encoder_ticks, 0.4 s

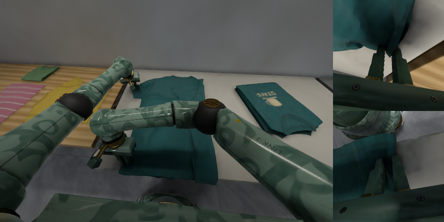R joints 82 -23 -98 74 123 -104 130, 271 181 16, -26 -6 -96, -1 100 -6, 13. L joints 74 17 -50 40 59 -76 53, 745 276 18, 46 8 -88, -23 97 -3, 13. Torso joints 280. Base. Camera 164 6 489, 62 5 -78, 8 -100 0
2983,1783,928,2888,3446,868,3531,13,2890,2236,1482,2501,2717,1186,2647,13,280,0,0,2048

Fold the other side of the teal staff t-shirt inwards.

2983,1794,926,2903,3443,871,3534,6,2887,2237,1482,2503,2716,1189,2646,6,280,0,0,2048
